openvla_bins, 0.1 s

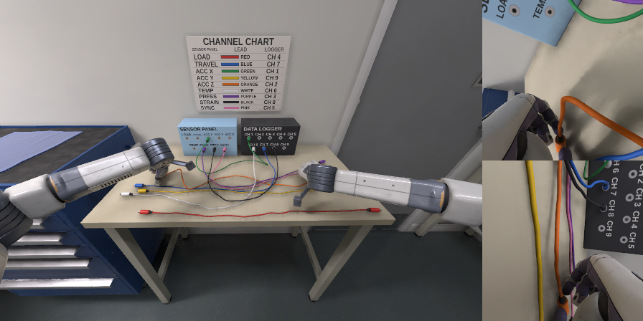R 302 81 654, 67 38 64, -43 -50 75, 9, tips 17 30 106, 18 64 108, 6 43 74, -10 40 66, -22 39 60. L -331 80 651, -43 79 44, 16 54 -82, 8, tips 17 -30 107, 18 -63 108, 6 -43 74, -10 -40 66, -21 -39 60. Base. Head 0 34. Camera 432, 0 -83 -55

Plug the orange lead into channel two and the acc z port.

128 128 128 128 128 128 10 128 128 128 128 127 128 128 128 128 128 128 128 128 128 128 128 128 128 128 128 128 11 128 128 128 128 130 128 128 128 128 128 128 128 128 128 128 128 128 128 128 128
